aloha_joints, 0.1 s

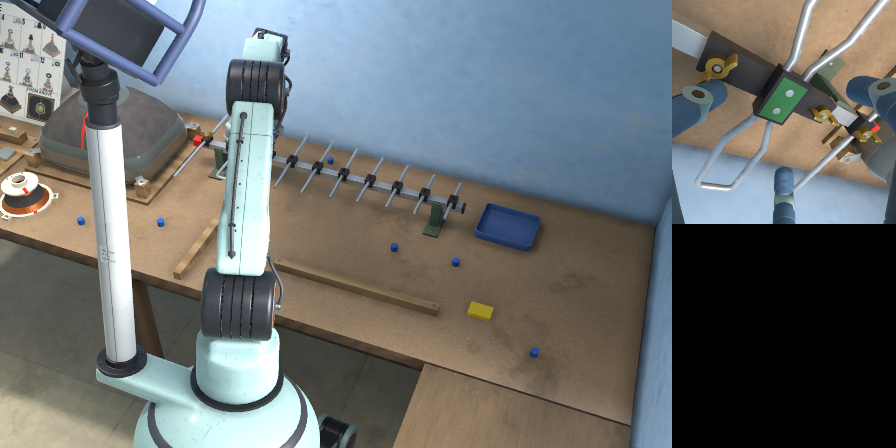R joints -23 34 68 10 62 -77, 544 287 842, -2 25 -97, -7 97 25, 96, tips 0 -53 146, 50 29 147, -50 29 147. Torso joints 110. Base. Camera -751 -471 1915, 68 28 -68, 38 -92 0
[-0.394, 0.593, 1.194, 0.179, 1.089, -1.343, 0.68, 0.000, -0.053, 0.146, 0.050, 0.029, 0.147, -0.050, 0.029, 0.147, 0.110, 0.000, 0.000, 0.000]

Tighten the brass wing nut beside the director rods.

[-0.377, 0.541, 1.289, 0.188, 1.049, -1.375, 0.70, 0.000, -0.057, 0.146, 0.050, 0.029, 0.147, -0.051, 0.029, 0.147, 0.110, 0.000, 0.000, 0.000]
